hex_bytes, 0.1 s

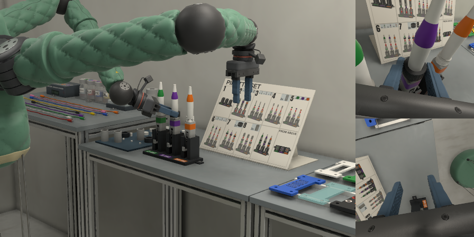R 203 318 1834, 0 100 0, -71 0 -70, 46. L -13 424 2129, 92 37 13, 14 0 -99, 37. Camera 591, 0 20 98, 100 0 0

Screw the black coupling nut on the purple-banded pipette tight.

7FD8007FF8008008019528018038027FF800800860
